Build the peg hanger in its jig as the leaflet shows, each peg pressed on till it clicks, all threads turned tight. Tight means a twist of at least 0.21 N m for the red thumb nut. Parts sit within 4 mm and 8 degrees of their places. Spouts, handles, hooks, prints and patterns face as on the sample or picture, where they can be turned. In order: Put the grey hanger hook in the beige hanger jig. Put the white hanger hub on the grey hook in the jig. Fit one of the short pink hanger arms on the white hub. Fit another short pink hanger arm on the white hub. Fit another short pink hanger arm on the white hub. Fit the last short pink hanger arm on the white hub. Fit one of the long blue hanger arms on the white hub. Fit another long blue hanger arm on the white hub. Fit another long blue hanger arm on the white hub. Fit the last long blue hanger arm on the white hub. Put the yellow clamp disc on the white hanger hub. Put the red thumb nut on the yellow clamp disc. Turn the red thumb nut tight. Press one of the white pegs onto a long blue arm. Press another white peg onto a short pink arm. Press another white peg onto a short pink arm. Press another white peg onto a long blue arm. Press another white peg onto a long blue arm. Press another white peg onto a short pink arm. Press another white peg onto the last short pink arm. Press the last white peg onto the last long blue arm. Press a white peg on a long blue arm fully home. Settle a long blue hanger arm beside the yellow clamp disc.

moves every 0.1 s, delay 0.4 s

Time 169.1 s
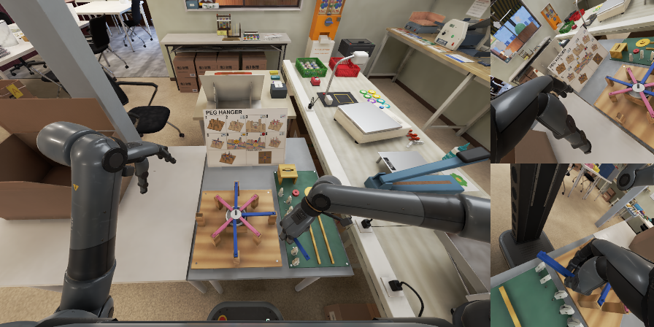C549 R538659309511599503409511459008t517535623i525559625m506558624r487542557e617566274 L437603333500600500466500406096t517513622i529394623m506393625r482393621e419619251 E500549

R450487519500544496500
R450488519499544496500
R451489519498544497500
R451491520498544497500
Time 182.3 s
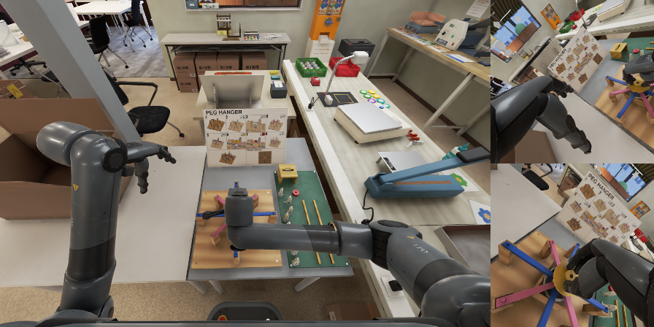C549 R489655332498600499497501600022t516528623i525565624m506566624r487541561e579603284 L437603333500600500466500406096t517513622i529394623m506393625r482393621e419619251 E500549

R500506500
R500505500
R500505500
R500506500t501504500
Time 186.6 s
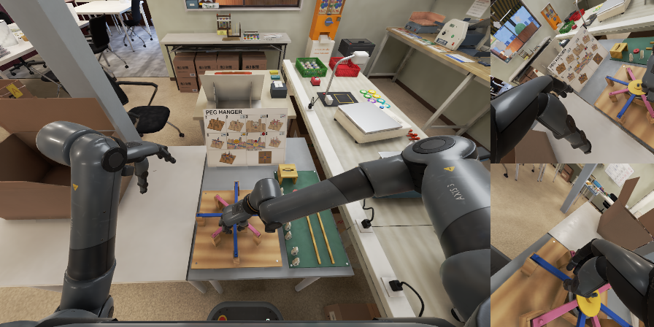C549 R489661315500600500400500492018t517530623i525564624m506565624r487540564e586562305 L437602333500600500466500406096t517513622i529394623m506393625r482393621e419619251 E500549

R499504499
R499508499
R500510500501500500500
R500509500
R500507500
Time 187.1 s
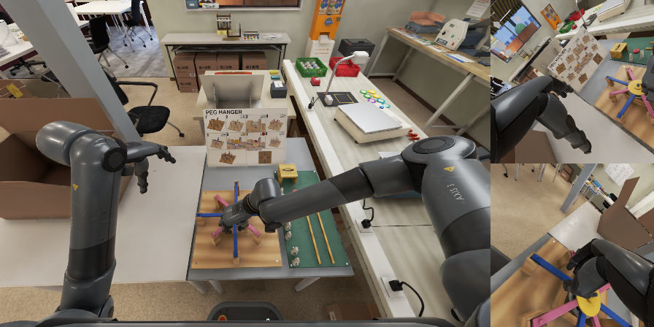C549 R489661315500600500400500492020t517528623i525565625m506565624r487540567e586563305 L437602333500600500466500406096t517513622i529394623m506393625r482393621e419619251 E500549

hold
hold
Rt500502500i500498500m500498500
Rt500504500i500495500m500496500
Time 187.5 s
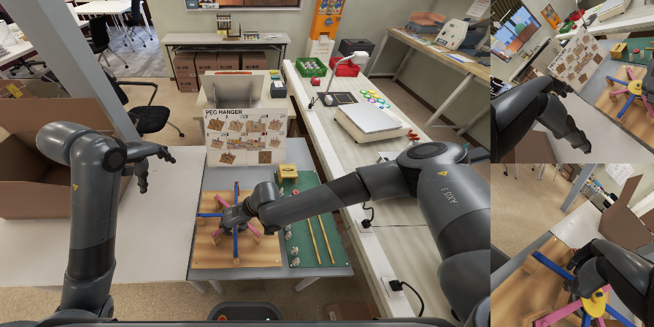C549 R489664315500600500400500492020t517528623i525565625m506565624r487540567e586566304 L437602333500600500466500406096t517513622i529394623m506393625r482393621e419619251 E500549

hold
Rt500503501i500495500m500496501
Rt500503501i500495500m500496501
Rt500504500i500495500m500496500
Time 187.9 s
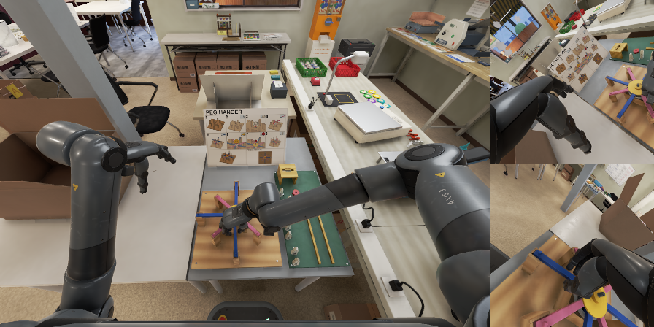C549 R489666315500600500400500492020t517529623i525565625m506565624r487540567e586567304 L437602333500600500466500406096t517513622i529394623m506393625r482393621e419619251 E500549

Rt500501500i500499500m500494500
Rt500507498i500497499m500497499
Rt502517495i499493497m500494497r500500498
Rt503526490i499488495m500490494r500500497
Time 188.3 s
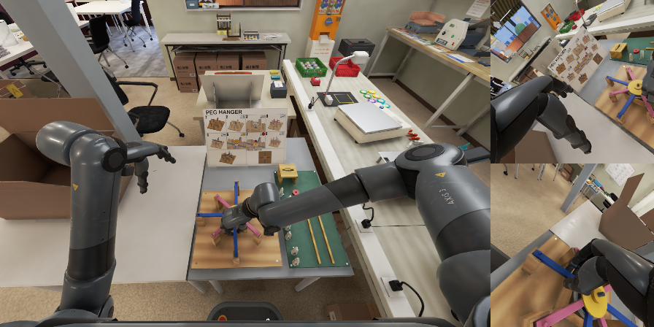C549 R489665315500600500400500492010t517532624i525559625m506559625r487540567e586567304 L437602333500600500466500406096t517513622i529394623m506393625r482393621e419619251 E500549

Rt503527489i499487495m500488494
R500501500t503527489i499486495m500488494r500500497
Rr500500497
R501501500500501500500r500500497
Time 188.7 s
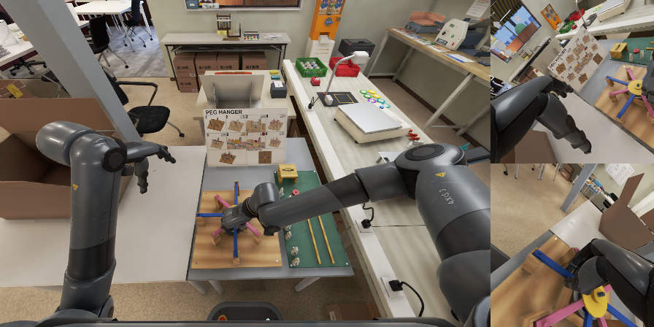C549 R489665315500600500400500492007t517534624i524558625m506558625r487540566e586567304 L437602333500600500466500406096t517513622i529394623m506393625r482393621e419619251 E500549

R502501500500503500500t504526489r500500497
R503501500500504500500
R503501500500504500500r500501497
R503501500
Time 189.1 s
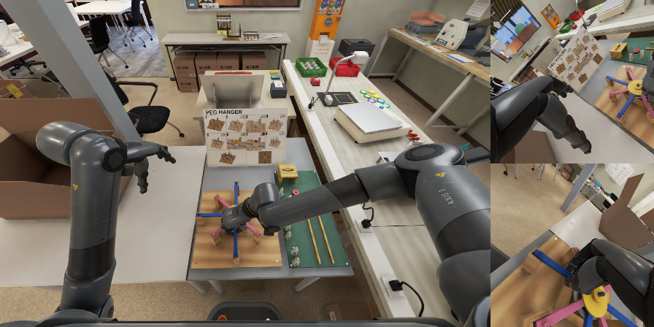C549 R489666315500600501400500492006t516535624i524557625m506558625r487540562e585567304 L437602333500600500466500406096t517513622i529394623m506393625r482393621e419619251 E500549

hold
Ri499486494r500501498
R500501500t503520493i499489496m500490496r500501499
Rt501507498i500496499m500497499
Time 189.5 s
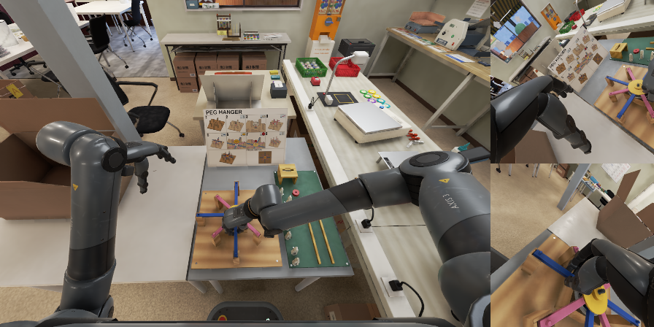C549 R490666315500600500400500497006t516535623i524557625m506558625r487541559e588569302 L436602333500600500466500406096t517513622i529394623m506393625r482393621e419619251 E500549

Rt500499500i500501500m500501500r500499501
Rt500499500i500501500m500501500
Rt500499500i500502500m500502500
Rt500498500i500502500m500502500
Rt500495500i501507500m500506500r500500502
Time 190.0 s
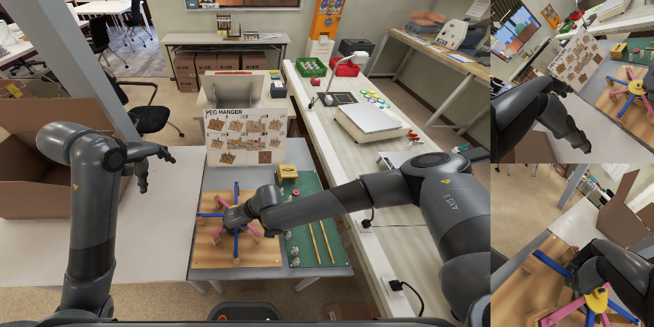C549 R490666315500600500400500497007t516534624i524558625m506558625r487542557e589570302 L437602333500600500466500406096t517513622i529394623m506393625r482393621e419619251 E500549

Rt500493499m500506499r500500505
Rt500496500r500499506
Rm500502500r500500506
Rr500500504
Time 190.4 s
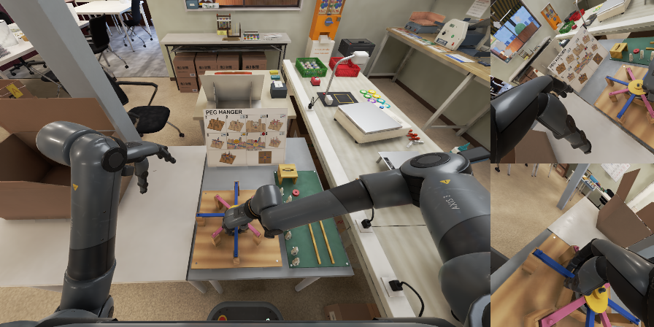C549 R490666315500600500400500497011t516532624i525560625m506560625r487541558e589570302 L437602333500600500466500406096t517513622i529394623m506393625r482393621e419619251 E500549

hold
Rt501501500
Rr500500501
hold
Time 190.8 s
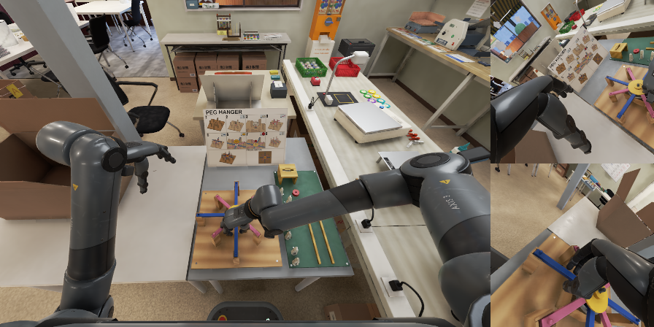C549 R490666315500600500400500497023t516527624i525566625m506566624r487540564e589570302 L437602333500600500466500406096t517513622i529394623m506393625r482393621e419619251 E500549

R500498500
R500491500
R502482502
R508473507
R518471513
R531477523499501500500
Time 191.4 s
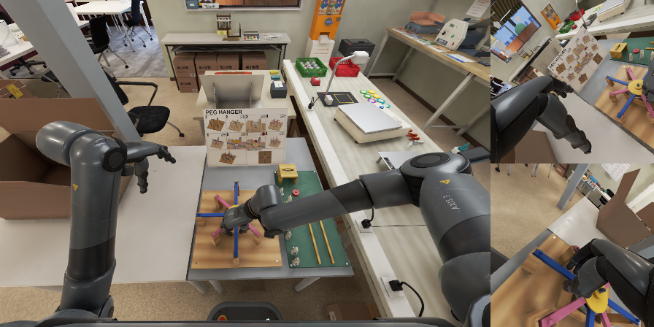C549 R490666315500600500400500497022t517528624i525566625m506566625r487540567e589570302 L437602333500600500466500406096t517513622i529394623m506393625r482393621e419619251 E500549

R543487533499502500500
R549497539500502499500
R550504540500502499500t500498500i500502500m500502500
R550510538499502500500t500492500i501507500m500507500
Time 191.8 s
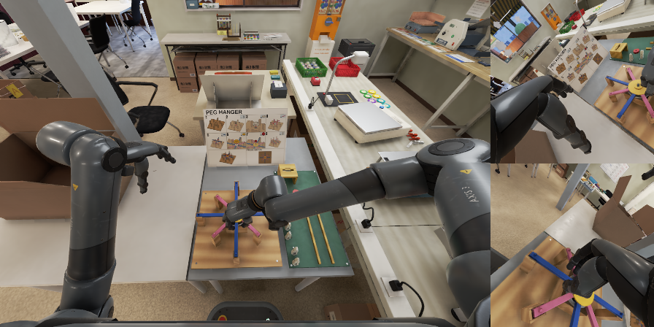C549 R494656318500600501400500497022t517528624i525566625m506566625r487540567e592560302 L437602333500600500466500406096t517513622i529394623m506393625r482393621e419619251 E500549

R551512538m500508500
R552513539500501500500e510522489
R550514539500502499500e503519494
R549517539500502499500e497521498
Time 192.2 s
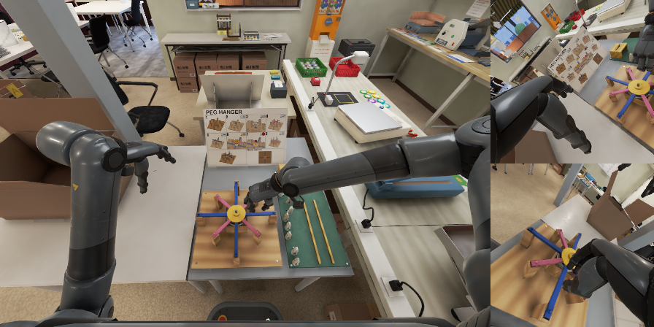C549 R514653333500600501400500500023t517527624i525567625m506566625r487540567e597549300 L437602333500600500466500406096t517513622i529394623m506393625r482393621e419619251 E500549

R547520537e491524502
R544523534500501500500e484526506
R538526529500502500500
R528527521
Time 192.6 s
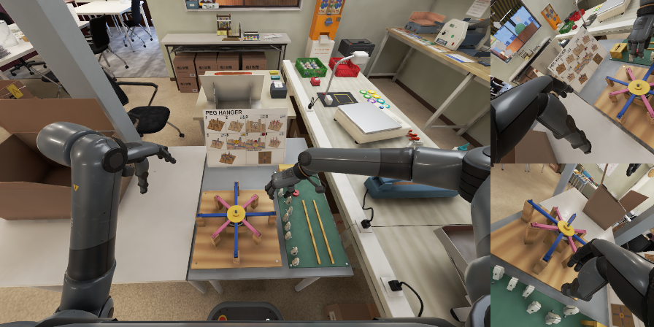C549 R535659350500600500400500503037t517520624i526573625m506574625r487540567e602559295 L436603333500600500466500406096t517513622i529394623m506393625r482393621e419619251 E500549

R518527513
R509523507
R504518503
R502512501
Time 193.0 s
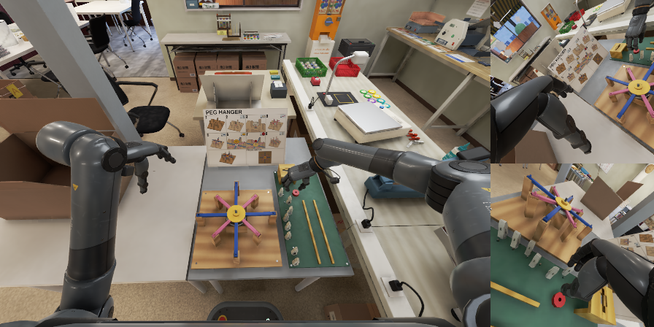C549 R553669364500600499400500505038t517520624i526573625m506574625r487540567e596570297 L436602333500600500466500406096t517513622i529394623m506393625r482393621e419619251 E500549

R501507500
R500503501
hold
hold
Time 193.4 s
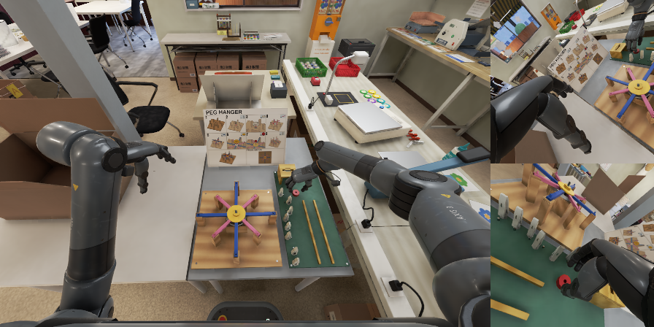C549 R558679367500600499400500505038t517520624i526573625m506574625r487540567e586580299 L437603333500600500466500406096t517513622i529394623m506393625r482393621e419619251 E500549

hold
hold
R500502500
R500505500501501499500
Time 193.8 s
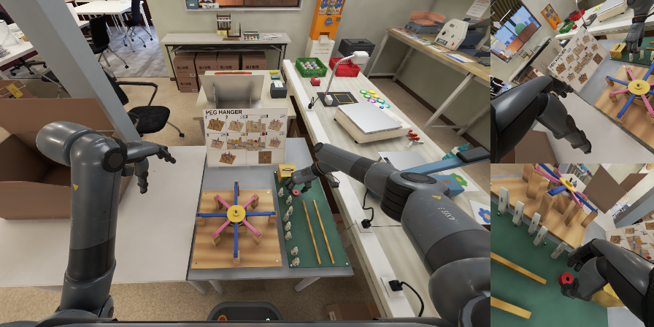C549 R558681368500600499400500505038t517520624i526573625m506574625r487540567e584581299 L436603333500600500466500406096t517513622i529394623m506393625r482393621e419619251 E500549

R500508500
R501510500500500500500
R500509500
R499508500
hold
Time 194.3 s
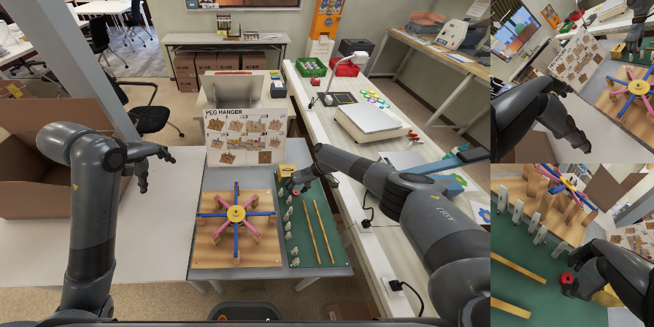C549 R558682368501600500400501506038t517520624i526573625m506574625r487540567e583582299 L436603333500600500466500406096t517513622i529394623m506393625r482393621e419619251 E500549

hold
R501500500i500501500
R501500500t500504500i500496500m500497500
Rt500510500i499491500m500491500
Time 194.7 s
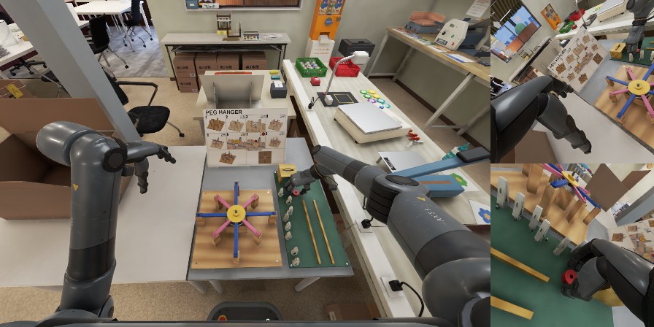C549 R559686368501600499400501506038t517520624i526573625m506574625r487540567e577585300 L437603333500600500466500406096t517513622i529394623m506393625r482393621e419619251 E500549

Rt500507500i499493500m500493500
Rt500506499i500496499m500497499r500500499
Rt501509497i500496498m500497498r500500497
Rt501514496i500494498m500495497
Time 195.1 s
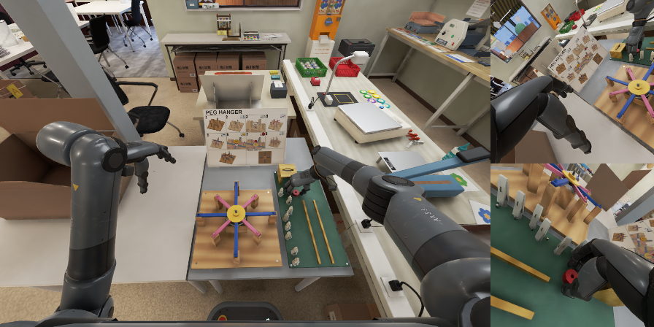C549 R558686368501600499400501506035t517521624i526572625m506573625r487540567e576585300 L436603333500600500466500406096t517513622i529394623m506393625r482393621e419619251 E500549

Rt501512497r500500497
Ri499493498m500494498r500500497
Rr500500497
Rr500500497
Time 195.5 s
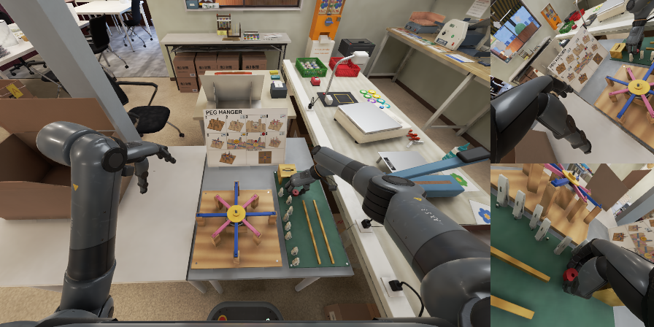C549 R559686368501600499400501506025t517527623i525568625m506569624r487540565e576585300 L437603333500600500466500406096t517513622i529394623m506393625r482393621e419619251 E500549

Rt501512497m500495499r500500497
R500498500
R500490500r500501497
R499480500500499500500e528482496
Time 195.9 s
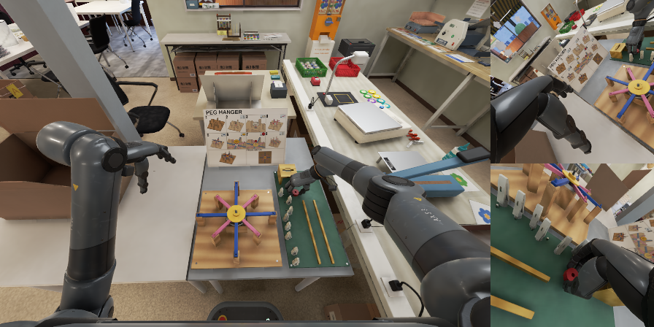C549 R559686368501600499400501506024t517527623i525567624m506568624r487540562e576585300 L437603333500600500466500406096t517513622i529394623m506393625r482393621e419619251 E500549

R495468497500495500500e532473498
R489459494500488500500r500501499e528470499
R480457488500476500500e514473504
R470458484500464500500e499478509
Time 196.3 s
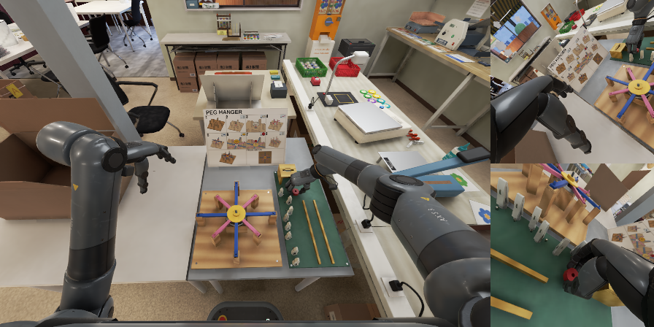C549 R559683368501600500400501506024t516527623i525567624m506568624r487541558e580584300 L437603333500600500466500406096t517513622i529394623m506393625r482393621e419619251 E500549

R462464481499457500500e486484513
R457472478499455500500e478489516
R454479477499454500500e472492515
R452483476499454500500e466495516
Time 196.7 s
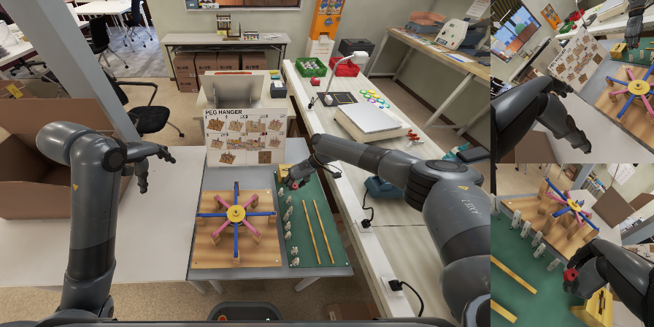C549 R554669366501600501401501487024t516527623i525567624m506568624r487542557e590572300 L436602333500600500466500406096t517513622i529394623m506393625r482393621e419619251 E500549

R451487475499455500500e463497515
R450490475499455500500e460497512
R451491475500456500500e457498512
R451492475500456500500e455497509
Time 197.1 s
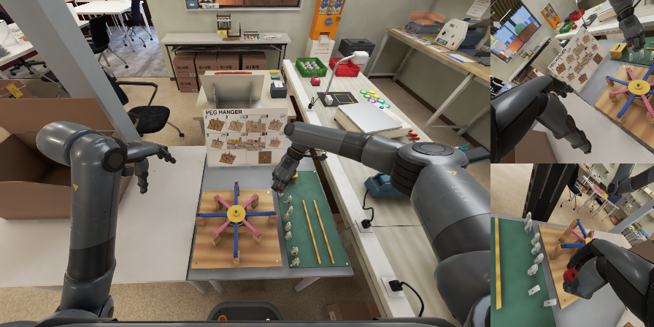C549 R535655355501600501435501424024t516527623i525567624m506568624r487542557e583566305 L437603333500600500466500406096t517513622i529394623m506393625r482393621e419619251 E500549

R451493475500457500500
R453495475500461499500
R459499478500473499500
R466503483500485500500
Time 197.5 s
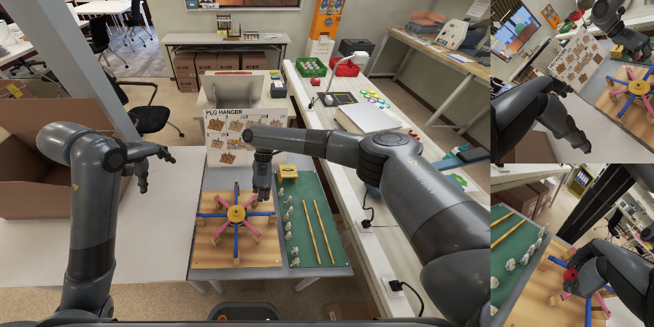C549 R514651345500600501495501400024t516527623i525567624m506568624r487542557e567565311 L437603333500600500466500406096t517513622i529394623m506393625r482393621e419619251 E500549

R479508489500494501500
R489511494500498501500
R496510498
R498507499t503512497r500501500
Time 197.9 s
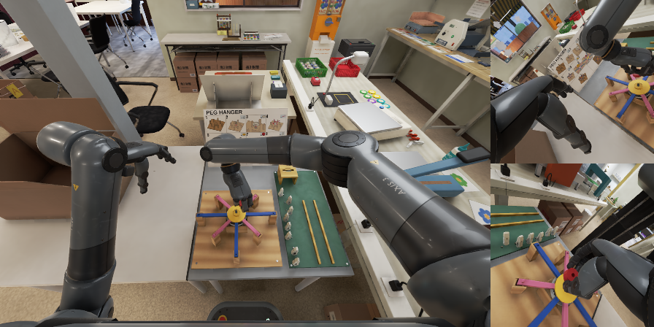C549 R495649335500600501543500410024t516527623i525567624m506568624r487542557e549565312 L437603333500600500466500406096t517513622i529394623m506393625r482393621e419619251 E500549

hold
R500501500
hold
hold
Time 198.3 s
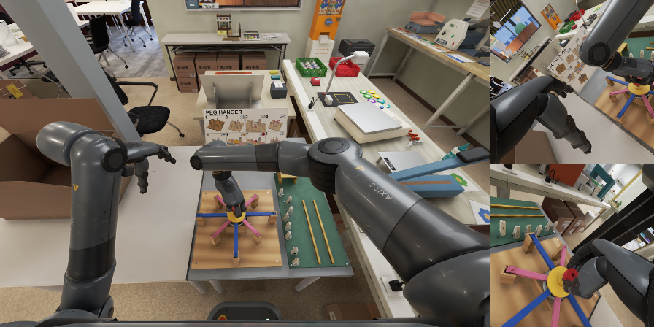C549 R490653333500600500546501411024t516527623i525567624m506568624r487542557e543568310 L436603333500600500466500406096t517513622i529394623m506393625r482393621e419619251 E500549

hold
hold
hold
R501501500e499497501
R501503500500500501500
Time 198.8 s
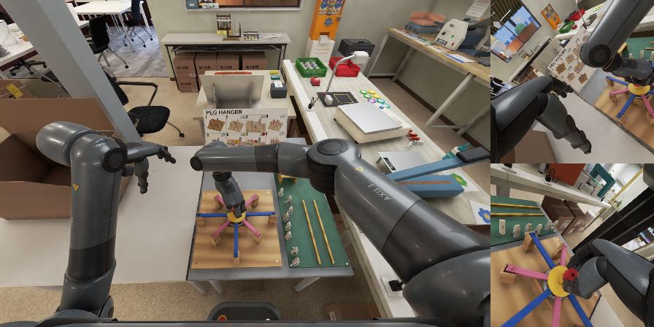C549 R490654333499600500546501411024t518527623i525567624m506568624r486543557e543569310 L437603333500600500466500406096t517513622i529394623m506393625r482393621e419619251 E500549

R501505499t500512497
R501506499
R501506500
R500506500
R500506500
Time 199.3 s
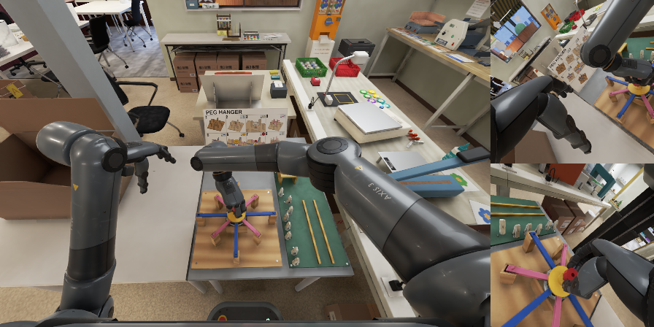C549 R490654333499600501546501411024t518527623i525567624m506568624r486543557e543568310 L437602333500600500466500406096t517513622i529394623m506393625r482393621e419619251 E500549

R500506500
R500504500
R500502499
hold
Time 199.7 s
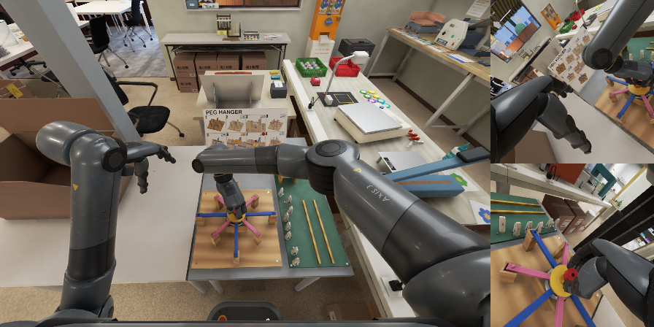C549 R491657333498600500546501411024t517527623i525567624m506568624r486543557e542570310 L437602333500600500466500406096t517513622i529394623m506393625r482393621e419619251 E500549

hold
R500502500500515500500
R500502499500532500500
R501502499500546501500e533501503
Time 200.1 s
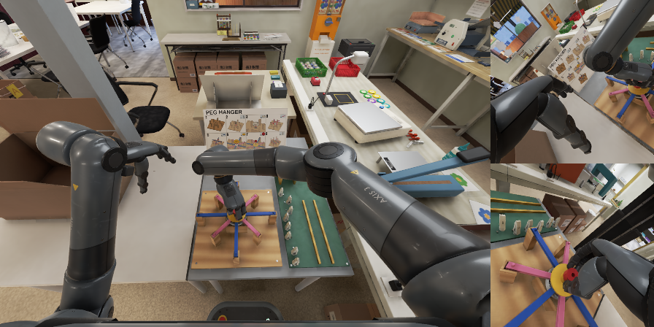C549 R491658333498600501546501411024t517527623i525567624m506568624r486543557e541570309 L436602333500600500466500406096t517513622i529394623m506393625r482393621e419619251 E500549

R501502499500554501500
R501502498500558500500e553499499
R501502498500559500500
R501502498500559501500e555493492
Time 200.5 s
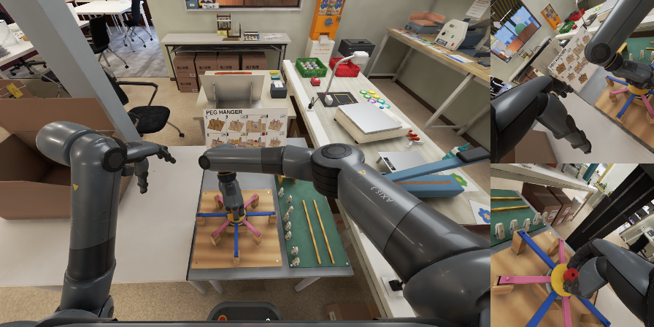C549 R491658333499600501526501403024t516527623i525567624m506568624r486543557e546571310 L437602333500600500466500406096t517513622i529394623m506393625r482393621e419619251 E500549

R500502499499557501500t503512497i500494499m500494498
R500502499499547501500e534485493
R500502499500535501500e518480499
R500502500500529500500
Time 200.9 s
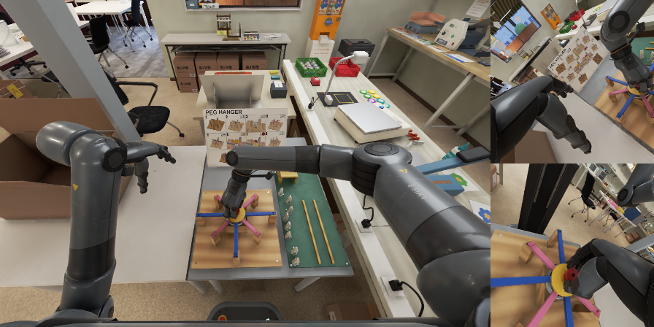C549 R491658332501600503439502421024t516527623i525567624m506568624r486543557e566570310 L436602333500600500466500406096t517513622i529394623m506393625r482393621e419619251 E500549

R501502500500528500500
R501502499500527500500e513497495
R500502498500525501500
R500502498500525501500
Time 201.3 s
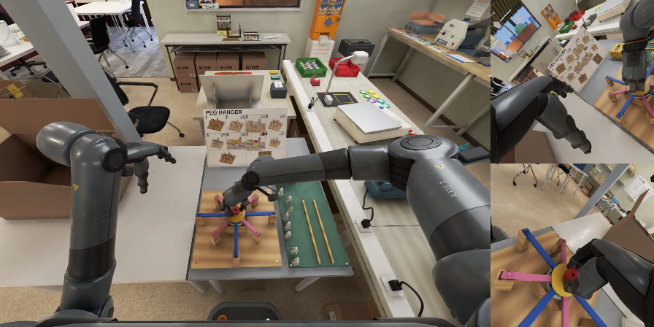C549 R490659331501600502404502472024t517527623i525567624m506568624r486543557e580564308 L436603333500600500466500406096t517513622i529394623m506393625r482393621e419619251 E500549

R500502499500526501500
R499502499500529500500
R499503499500540500500
R499503500500553500500
